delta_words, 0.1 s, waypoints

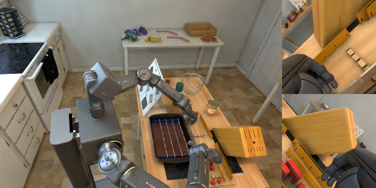R 385 831 475, 15 99 6, 92 -17 36, 13, tips 12 27 104, 20 52 105, 5 52 105, -8 33 55, -18 33 50. L 360 916 793, -10 100 -1, -99 -10 -11, 7, tips 12 -30 105, 20 -49 105, 5 -49 105, -8 -34 56, -18 -33 50. Base. Camera 1894, 2 64 77, 100 -3 0

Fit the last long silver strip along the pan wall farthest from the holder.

R right 0 open 1t500500499i501500500m500501500r500500499l500500499 L down 6 away 3 tipaway 0t500500500i500500500m500500500r500500500l500500500 B500499501
